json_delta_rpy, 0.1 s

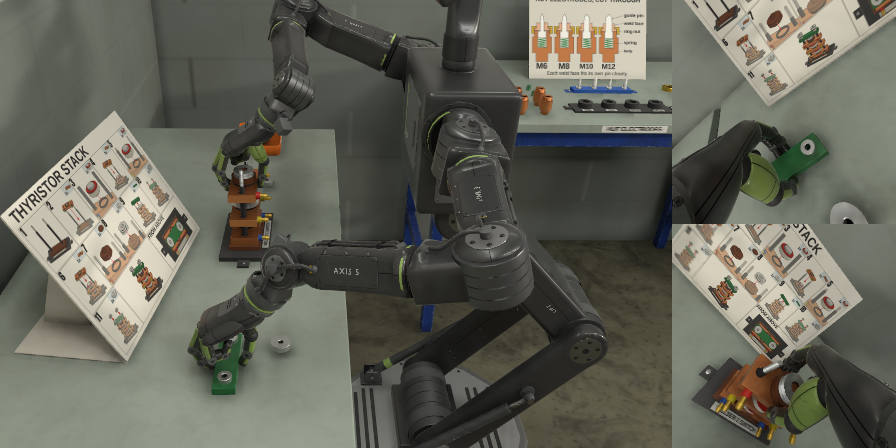R 432 13 135, -1 -9 -100, 100 3 -1, 47, tips 16 16 124, 24 78 125, 7 78 125, -10 43 56, -22 42 51. L 428 401 15, -1 0 -100, -100 4 1, 34, tips 16 -24 124, 23 -74 125, 6 -73 124, -10 -40 65, -21 -39 59. Base. Camera 290 1220 755, -3 -86 -51, -100 3 2

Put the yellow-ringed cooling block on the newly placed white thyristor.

{"right": {"position": {"x": 0.1, "y": -0.9, "z": -4.1}, "grip": 0.34}, "left": {"grip": 0.49, "thumb": {"thumb_x": 0.3, "thumb_y": 1.2, "thumb_z": 0.6}, "little": {"little_x": -0.9, "little_y": 0.0, "little_z": -0.1}}}
